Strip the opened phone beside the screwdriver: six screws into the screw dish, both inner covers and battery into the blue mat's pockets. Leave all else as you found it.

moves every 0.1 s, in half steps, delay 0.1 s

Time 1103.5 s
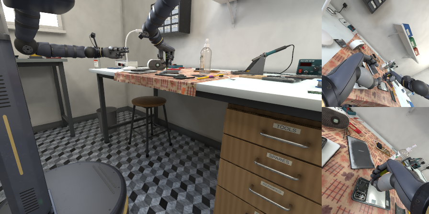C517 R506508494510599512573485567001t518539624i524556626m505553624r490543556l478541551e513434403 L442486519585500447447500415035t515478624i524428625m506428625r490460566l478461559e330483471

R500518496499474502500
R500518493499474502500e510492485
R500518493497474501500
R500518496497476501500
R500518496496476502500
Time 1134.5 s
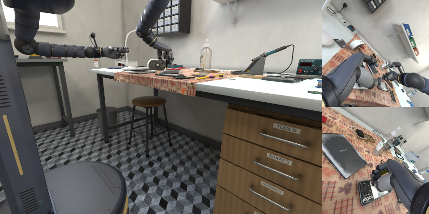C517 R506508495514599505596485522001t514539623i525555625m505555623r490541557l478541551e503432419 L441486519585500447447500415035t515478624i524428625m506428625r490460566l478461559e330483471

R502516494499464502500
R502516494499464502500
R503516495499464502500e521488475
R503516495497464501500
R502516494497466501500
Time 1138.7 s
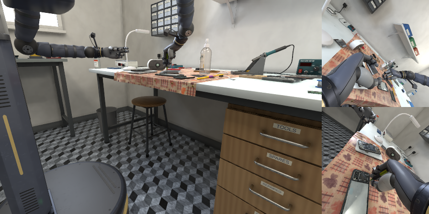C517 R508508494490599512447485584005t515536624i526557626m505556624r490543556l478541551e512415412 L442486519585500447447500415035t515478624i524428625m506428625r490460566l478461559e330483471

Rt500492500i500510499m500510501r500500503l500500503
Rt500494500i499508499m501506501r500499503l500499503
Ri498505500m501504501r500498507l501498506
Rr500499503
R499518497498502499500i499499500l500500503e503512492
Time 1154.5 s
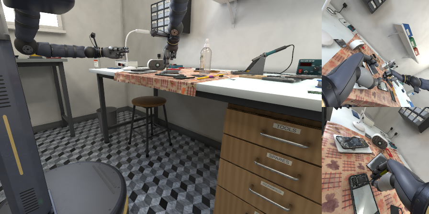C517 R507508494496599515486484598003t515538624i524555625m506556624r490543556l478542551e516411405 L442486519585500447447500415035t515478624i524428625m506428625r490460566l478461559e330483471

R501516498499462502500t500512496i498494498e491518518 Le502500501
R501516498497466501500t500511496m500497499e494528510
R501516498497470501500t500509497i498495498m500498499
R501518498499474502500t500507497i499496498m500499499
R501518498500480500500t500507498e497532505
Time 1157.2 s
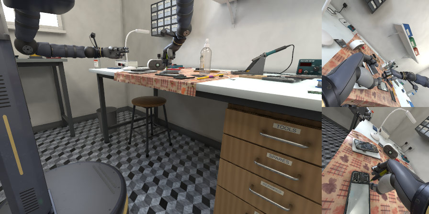C517 R508508494492599513460484590023t515528624i524566625m506565625r490540564l479539558e514416408 L441486520585500447447500415035t515478624i524428625m506428625r490460566l478461559e330483471

R496516495499580502500
R495516497498582499500r500501501
R494516498498582499500e503534492
R495516497497584501500
R497516493496584502500
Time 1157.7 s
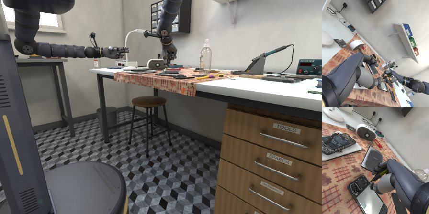C517 R507508495503599517533484593023t515528624i524566625m506565625r490540566l478539560e516414403 L441486520585500447447500415035t515478624i524428625m506428625r490460566l478461559e330483471

R497516498497582501500
R496516502498582499500
R496516502498584499500e458560551
R497516501497584501500e449556557
R498516499499584502500
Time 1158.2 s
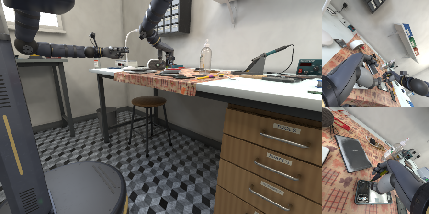C517 R507508495513599510589484542023t515528624i524566625m506565625r490540566l478539560e510426412 L441486520585500447447500415035t515478624i524428625m506428625r490460566l478461559e330483471

R497516501499574502500
R497516501497560501500
R498516499497540501500
hold
hold
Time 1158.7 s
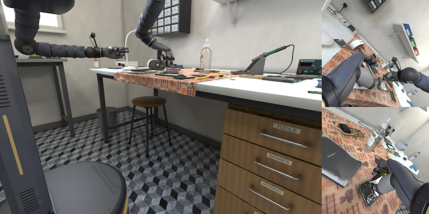C517 R506508495516599502598484491023t515528624i524566625m506565625r490540566l478539560e497435425 L441486520585500447447500415035t515478624i524428625m506428625r490460566l478461559e330483471

hold
hold
hold
hold
hold
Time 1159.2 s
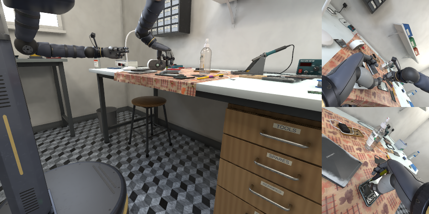C517 R506508495516599502598484490023t515528624i524566625m506565625r490540566l478539560e497435425 L441486520585500447447500415035t515478624i524428625m506428625r490460566l478461559e330483471

hold
hold
hold
hold
hold
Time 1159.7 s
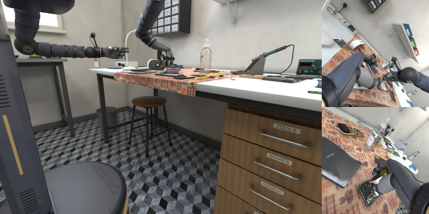C517 R506508495516599502598484490023t515528624i524566625m506565625r490540566l478539560e497435425 L442486519585500447447500415035t515478624i524428625m506428625r490460566l478461559e330483471

hold
hold
hold
hold
Rt500505500i499496500m500495500
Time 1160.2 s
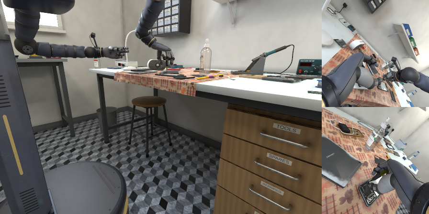C517 R506508495516599502598484490023t515528624i524566625m506565625r490540566l478539560e497435425 L442486519585500447447500415035t515478624i524428625m506428625r490460566l478461559e330483471

hold
Rt500505500m500495500
Rt500504500i500496500m500494500
Rt500504500
Rt500504500i500496500
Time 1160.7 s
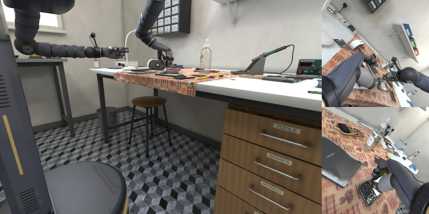C517 R506508495516599502598484490011t515534624i523561625m506558626r490540566l478539560e497435425 L442486519585500447447500415035t515478624i524428625m506428625r490460566l478461559e330483471

Rt500504500i500496500
Rt500501499i500499500
Rt500507497i500498499m500495498r500500499l500500499
Rt501515495i499495498m500492496r500500497l501500497
Rt502520493i498492497m499490495
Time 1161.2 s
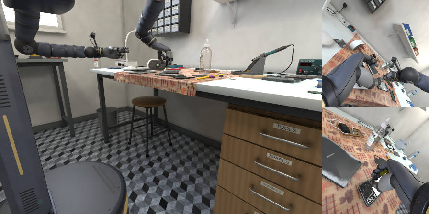C517 R506508495516599502598484490006t515536624i524558625m506556626r490540565l478539559e497435425 L442486519585500447447500415035t515478624i524428625m506428625r490460566l478461559e330483471

Rr500500497l501501497
R501516498499498502500i498492497m499491496r500500497l501501497
R500516500499494502500t501518493
R500516500499488502500i499491497r500500497l500500498
R501516498499482502500m501495497r500500497l500500498e512494493
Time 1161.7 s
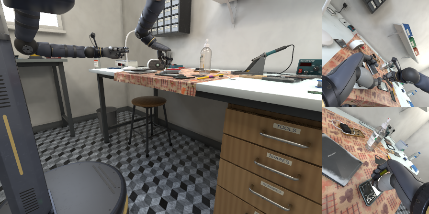C517 R506508495516599502599484493002t516538624i523558625m505552624r490540561l479540555e497435425 L441486519585500447447500415035t515478624i524428625m506428625r490460566l478461559e330483471

R501516498499478502500
R501516498499474502500r500501498l500501498
R501516498499468502500
R501516498499464502500t500516494m499495498r499501498
R501516498501460503500
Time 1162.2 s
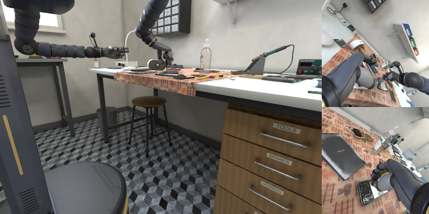C517 R506508495515599505597484518002t516538624i524558625m506553624r491541558l479541552e502432420 L442486519585500447447500415035t515478624i524428625m506428625r490460566l478461559e330483471

R501516498501458503500i498492497m500496498r499501499l500501499e528488468
R501516498499458502500t500515494e525482473
R501516498499458502500r500502499
R501516498499456502500m500497499
R501516498499456502500
